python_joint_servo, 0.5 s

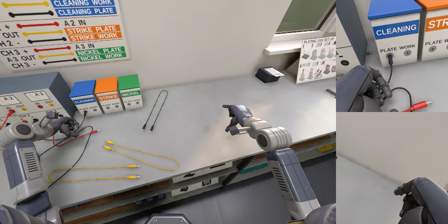R joints 84 36 -79 113 35 -48 12, 535 -276 108, 47 15 -87, 88 0 48, 72, tips 15 -12 123, 16 105 124, 6 44 74, -10 40 66, -21 39 60. L joints 66 33 -30 87 45 -80 7, 506 435 48, 19 -44 -88, -90 -43 2, 11, tips 18 -29 106, 18 -65 107, 7 -44 74, -10 -40 66, -22 -39 59. Torso joints 499. Base. Head 0 46. Camera 113 0 582, 70 0 -72, 0 -100 0
right.servo_j([1.473, 0.627, -1.380, 1.964, 0.612, -0.843, 0.217])
right.gripper.move(0.072)
right.move_thumb(0.015, -0.012, 0.123)
right.move_index(0.016, 0.105, 0.124)
right.move_middle(0.006, 0.044, 0.074)
right.move_ring(-0.010, 0.040, 0.066)
right.move_little(-0.021, 0.039, 0.060)
left.servo_j([1.154, 0.580, -0.524, 1.520, 0.782, -1.390, 0.122])
left.gripper.move(0.011)
left.move_thumb(0.018, -0.029, 0.106)
left.move_index(0.018, -0.065, 0.107)
left.move_middle(0.007, -0.044, 0.074)
left.move_ring(-0.010, -0.040, 0.066)
left.move_little(-0.022, -0.039, 0.059)
torso.move(0.499)
base.move(0.000, 0.000, 0.000)
head.move(-0.001, 0.799)

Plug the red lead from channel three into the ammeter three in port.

right.servo_j([1.473, 0.627, -1.379, 1.965, 0.612, -0.844, 0.218])
right.gripper.move(0.071)
right.move_index(0.016, 0.106, 0.124)
right.move_middle(0.006, 0.043, 0.075)
right.move_ring(-0.009, 0.041, 0.067)
left.servo_j([1.152, 0.571, -0.564, 1.495, 0.823, -1.350, 0.065])
left.move_thumb(0.018, -0.028, 0.106)
left.move_little(-0.021, -0.039, 0.059)
head.move(-0.001, 0.801)
